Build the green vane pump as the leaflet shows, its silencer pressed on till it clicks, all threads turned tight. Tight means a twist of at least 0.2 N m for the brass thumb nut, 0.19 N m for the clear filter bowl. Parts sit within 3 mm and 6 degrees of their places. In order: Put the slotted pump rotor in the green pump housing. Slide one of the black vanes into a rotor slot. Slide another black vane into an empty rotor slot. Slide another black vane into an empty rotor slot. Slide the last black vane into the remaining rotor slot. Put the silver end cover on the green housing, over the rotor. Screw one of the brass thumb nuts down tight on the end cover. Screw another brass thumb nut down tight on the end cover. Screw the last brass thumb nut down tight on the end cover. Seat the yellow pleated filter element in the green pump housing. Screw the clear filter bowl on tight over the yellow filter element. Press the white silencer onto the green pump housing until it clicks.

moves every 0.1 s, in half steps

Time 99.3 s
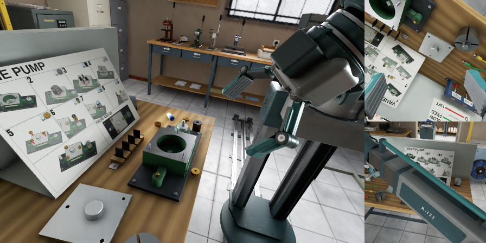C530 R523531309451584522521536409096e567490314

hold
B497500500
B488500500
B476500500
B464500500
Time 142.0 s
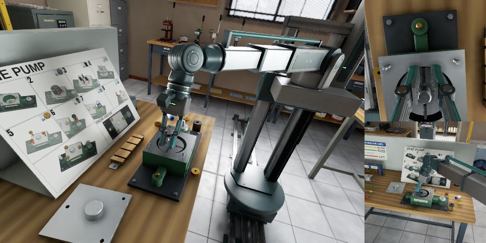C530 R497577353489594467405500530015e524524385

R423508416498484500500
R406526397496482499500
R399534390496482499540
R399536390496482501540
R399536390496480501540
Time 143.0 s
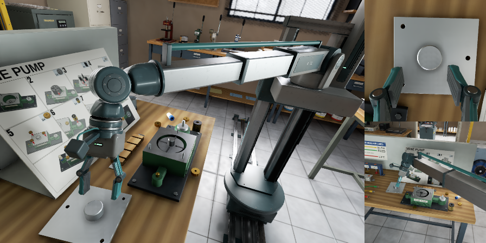C530 R463587315497593462400500508058e486533352

hold
hold
hold
hold
R499514490
R497528479
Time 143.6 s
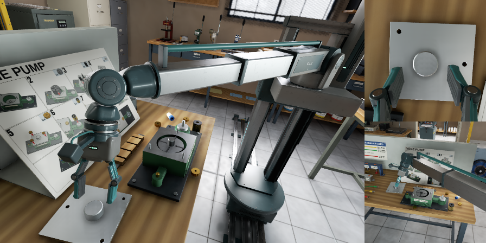C530 R462587314497592462400500507058e484534350

R497542477
R497544481
R497534492
hold
hold
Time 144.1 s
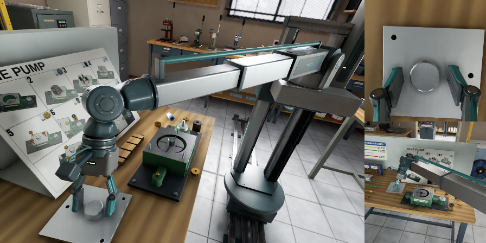C530 R462594311497592462400500507058e484540347

R500502500500500500460
R500500500500500500460
R500500500500500500460
hold
R500500500500500500460
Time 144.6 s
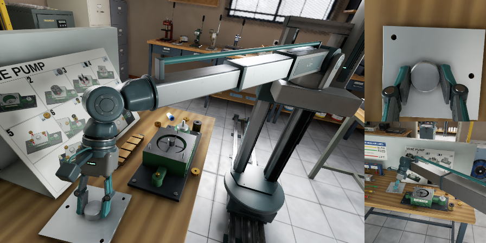C530 R462594311497592462400500507037e484540347

R500500500500500500462
hold
hold
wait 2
R507474509502510498500
R517448521505524497500
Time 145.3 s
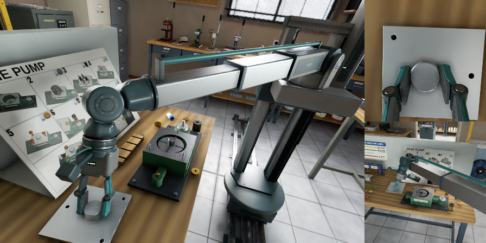C530 R462594311497592462400500508037e484540347

R538416546511554494500
R558396571515580492500
R576394592515602492500
R588404606515614494500
R596418615510620497500
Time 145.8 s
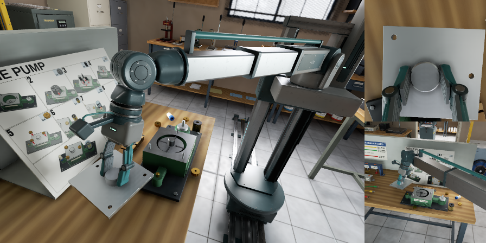C530 R472577324485596475417502555037e500523354

R602432622508622503500
R601444624505622509500
R599460624502618512500
R598480617498612516500
R591502610495602518500
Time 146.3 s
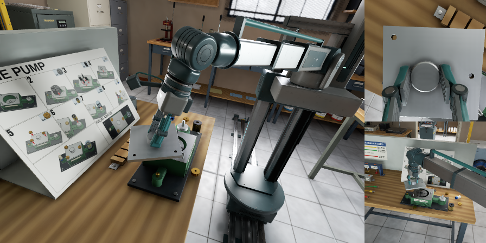C530 R489567345471595494474498596037e528515365

R572520587496578516500
R548528560496552512500
R526522530499528506500
hold
hold
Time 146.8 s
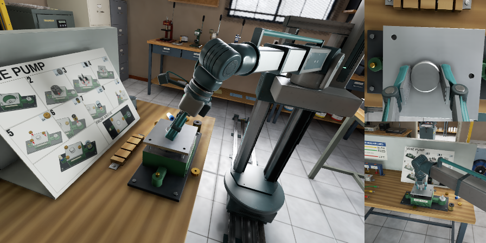C530 R501571359463593507518500598037e541519372

hold
hold
R502506500
R502514502500500502500
R500522502
R500524500
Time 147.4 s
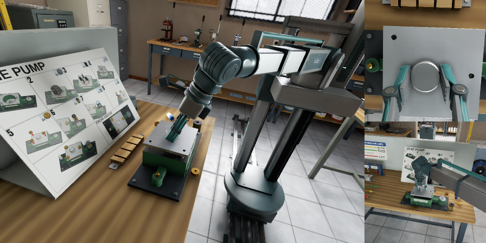C530 R501573359463592507518500598037e541521372

R500524500
R502524500
hold
hold
R500502500
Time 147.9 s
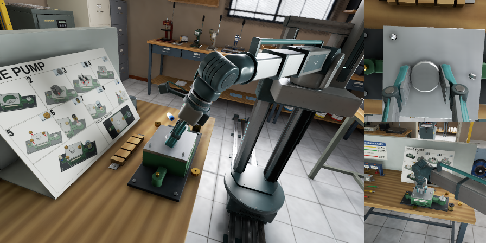C530 R501578359462592507518500598037e541525372

hold
hold
R500482500
R500466500
R500448500
R502444500
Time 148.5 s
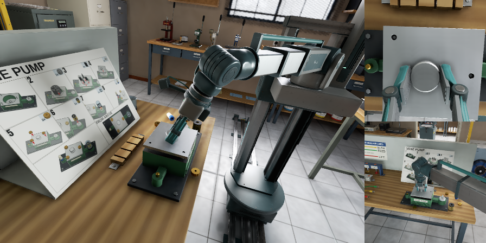C530 R501573359462592507518500598037e541522372

R500456500
R499472496
R490486472
R478492442
R462496401
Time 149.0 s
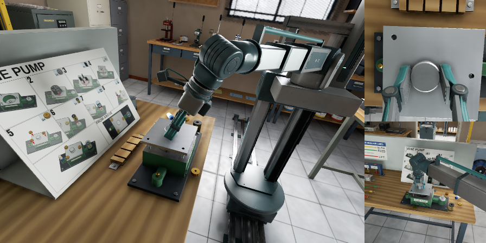C530 R499569355462592507518500598037e540518369

R448498371
R441498352
R438500343498500500500
R439504348
R442516356
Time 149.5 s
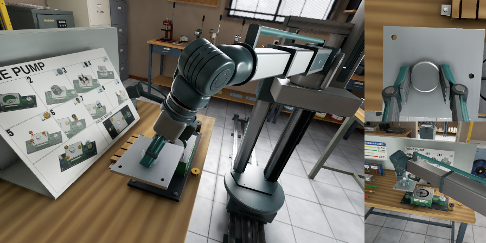C530 R488569327463592507519500598037e528518343

R451538376
R460562397
R471582421
R478590442
R485590463
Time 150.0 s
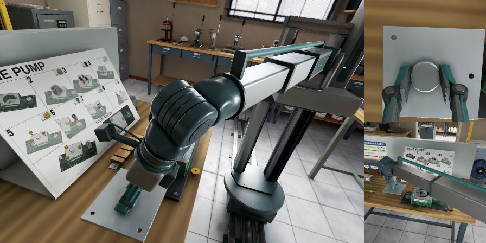C530 R481583309462592506518501598037e520528324

R491582478
R497566490
R501548496
R502528500
hold
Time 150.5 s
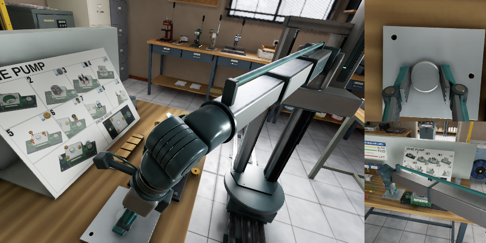C530 R480594307462592506518501598037e519540322

hold
hold
R500502500500500500515
hold
hold
hold
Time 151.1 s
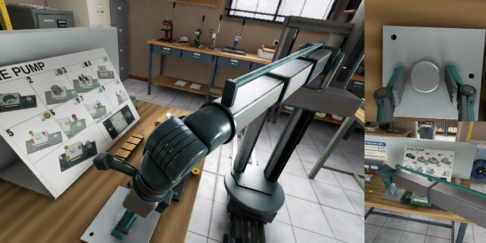C530 R480595307462592507518500598053e519540321

R500496500
R500474500500498500500
R502448502500492498500
R506424517499472494500
R515418539499452492460
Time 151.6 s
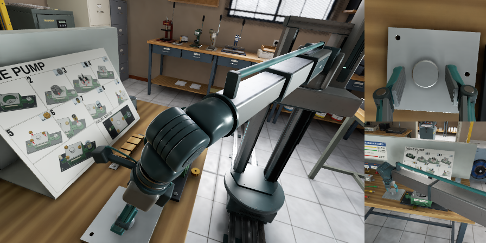C530 R481589307463593505514500599052e519535322

R528430575499434490500
R539448605499424492500
R548464626497418493500
R553470639497416495500
R554474641494416499500
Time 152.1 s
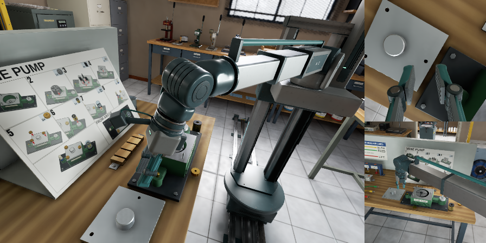C530 R487578326470595488467502594021e523525350

R554474643494416501500
R554474643493416505500
R554474643491416507500
R554474641490416511500
R551478633488420512500
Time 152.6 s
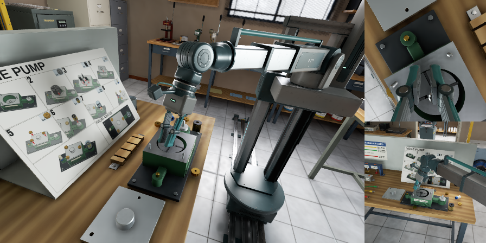C530 R496574351479593470426504567012e530521386

R541494605490430515500
R528512573490446513500
R515520539495464509500
hold
hold
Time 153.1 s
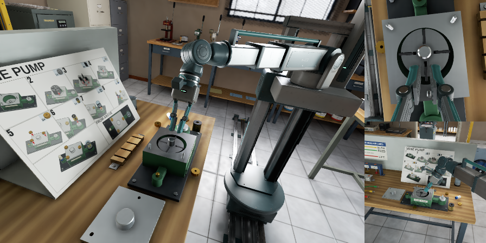C530 R503574368486589457405500533012e533524405

R502502502500498500500
hold
hold
R499512504500496500500
R499522508500494500500
R499530508500492500500
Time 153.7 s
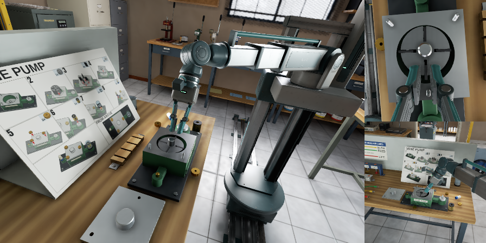C530 R503575369486589457405500530012e532525405

R499530508500492500500
R499526504
R500522502
hold
hold
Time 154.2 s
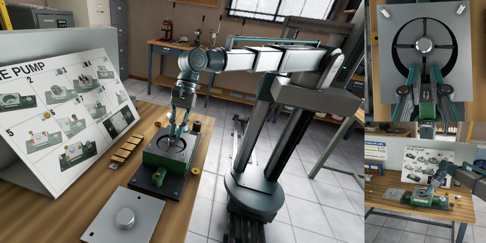C530 R503580370488589456403500526012e532529406

R500504500
R500502500500500500488
hold
hold
hold
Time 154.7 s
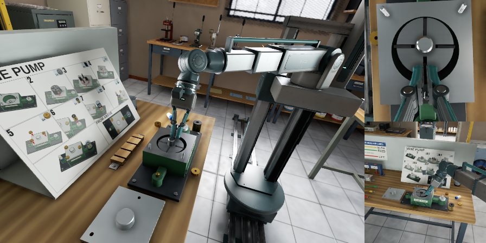C530 R503581370488589456403500526004e532529406

hold
hold
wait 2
R498498498
R497498495
hold
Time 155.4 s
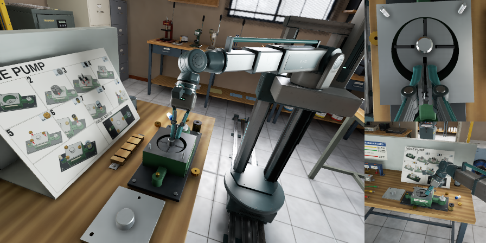C530 R503581369488589456403500526003e532529406

hold
hold
R498498500500500500510
R498498500500500500506
hold
hold
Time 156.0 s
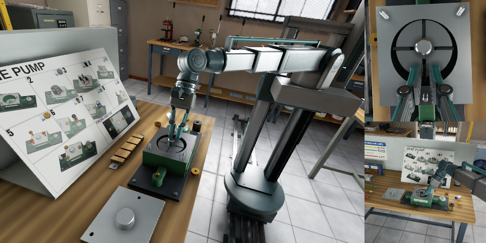C530 R502580369488589456403500526012e531529406

hold
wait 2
R500490498
R499476496500502500500
R494456489502514498500
R487442478507530495540
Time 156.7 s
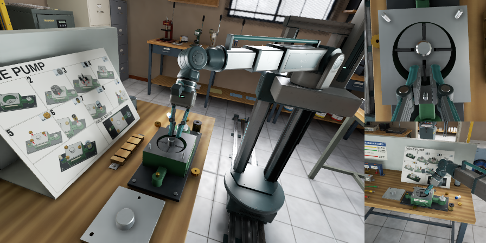C530 R502578369488589457404500527012e531527405

R474448456511558492540
R461466436516584488540
R454484427516594490539
R456496429513590494500
R469500449508566497500
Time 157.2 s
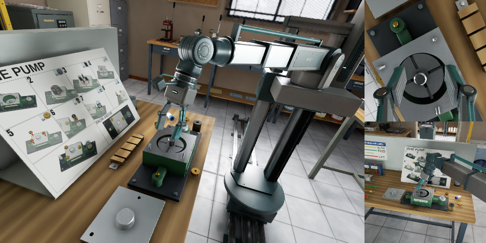C530 R496571358477594474427501569058e530519387

hold
hold
hold
hold
hold
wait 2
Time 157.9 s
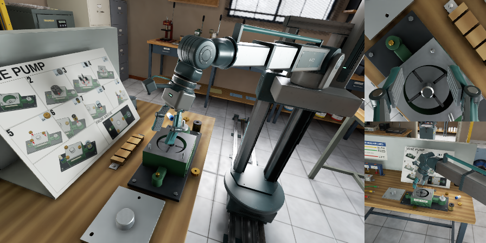C530 R494571354473594480440500580058e529519381

R520502515500500498500
R540502530503500496500
R558500543505500495500
R560500545505500493500
R546500533
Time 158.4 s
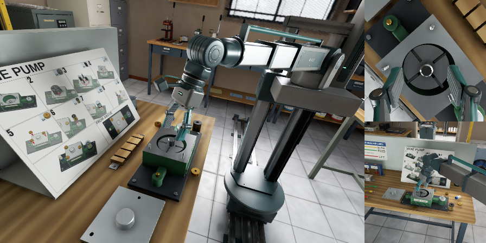C530 R501571360475595481440500580058e535518385

R526500518503500496500
hold
hold
hold
hold
R491504478
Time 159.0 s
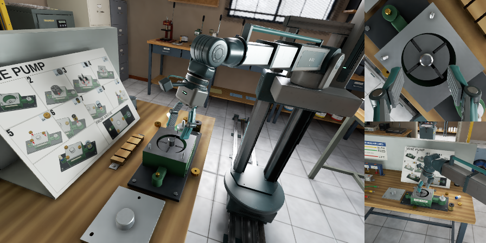C530 R504571362477596482440500580058e537518386

R479510452500498502500
R466518416497498504500
R453524390497498504500
R448528373495498503500
R445530363495498505500
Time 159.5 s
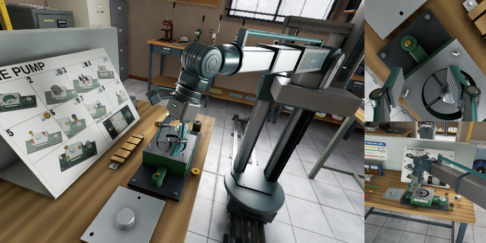C530 R497575344475595481439500579058e531521373

R443532362495498505500
R445534363495498507500
R447542367495498505500
R450548373495498505500
R457546393
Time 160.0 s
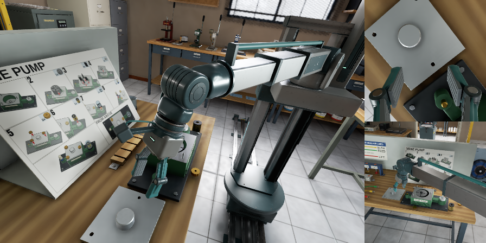C530 R488582321472594478438500579058e522528350

R466538416497498504500
R479526446
hold
hold
hold
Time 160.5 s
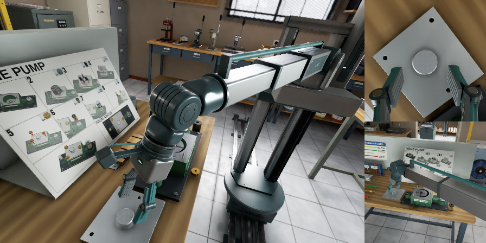C530 R483587310471593477437500578058e518533340

hold
R491514493
R482528485
R480542483
R484546486
R491534493
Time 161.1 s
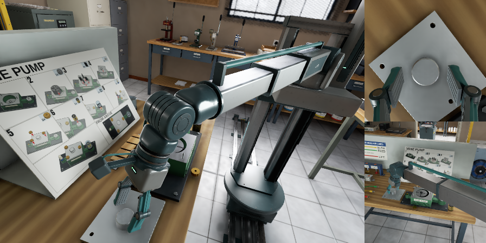C530 R481591308471593477437500578058e515537338

R496520497
hold
R500502500500500500460
R500500500500500500460
R500500500500500500460
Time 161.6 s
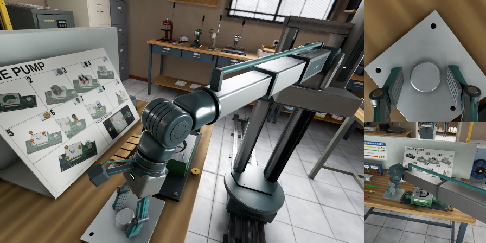C530 R480594307471593477437500578055e515540338

R500500500500500500460
R500500500500500500460
R500500500500500500490
R500500500500500500490
R500500500500500500490
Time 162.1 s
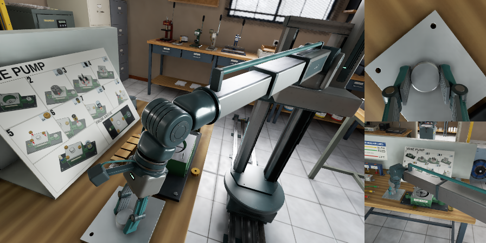C530 R480594307471593477437500578037e515540338

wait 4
R503474507
R508448517
R517410539
R527386565
R536382588
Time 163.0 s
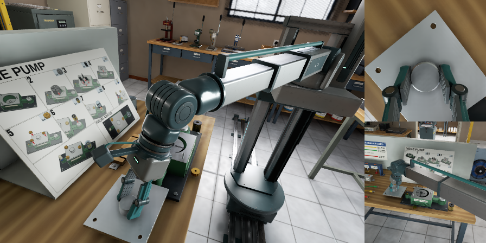C530 R481587310471593477437500578037e517531342

R543390607
R551412625
R555434637
R560456646
R559474648
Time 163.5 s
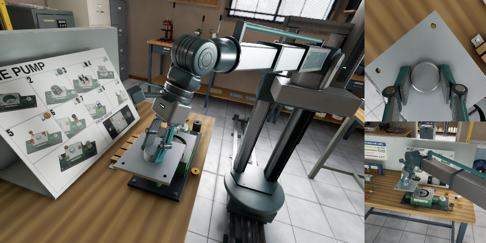C530 R491568335471593477437500578037e527516364

R556492642
R552508627
R539522597
R527530565
R513524534
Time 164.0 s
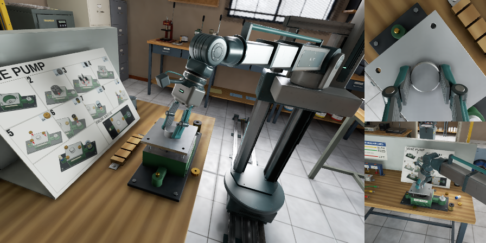C530 R500569358471593476437500578037e537518386

hold
hold
R502500502
hold
hold
R500504500
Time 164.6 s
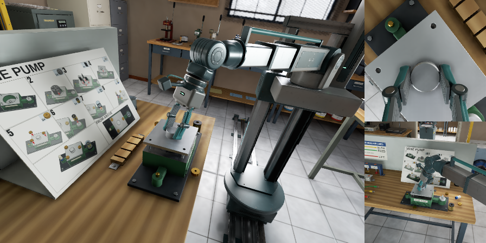C530 R501572360471593477437500578037e537520388

R500512500
R500520500
R500524500
R502526502
R502524502
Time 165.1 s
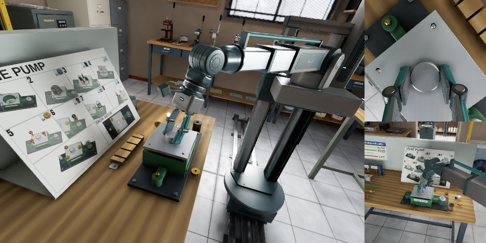C530 R500575360471593477437500578037e537523388

hold
R500508500
hold
hold
hold
R500502500500500500514
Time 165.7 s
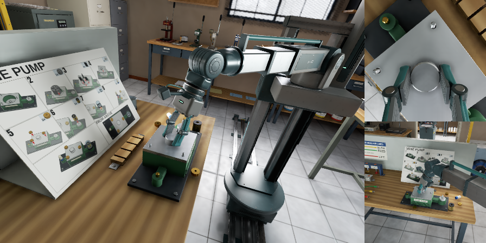C530 R500578360471593477437500578037e537525388

hold
hold
hold
R502496500500498500500
R507478497504492501500
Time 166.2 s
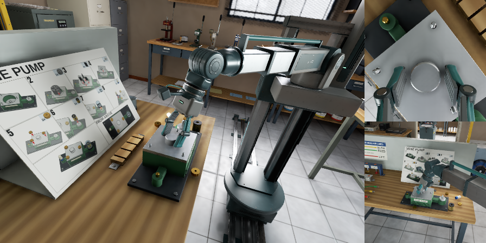C530 R500578360471593477437500578051e537525388

R511458494508478501500
R522450485522448503500
R533454479534414505489
R544470472542388506500
R549486471544376506500
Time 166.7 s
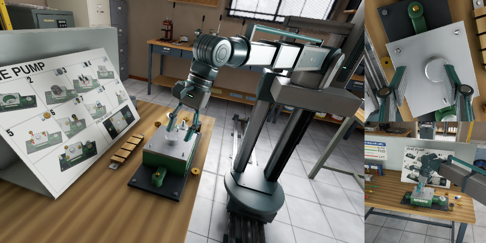C530 R506570357478596482410487542042e538517383

R553500469540370504500
R555510468538368502500
R555518468535364497500
R553524469533362495500
R549530471529362492500
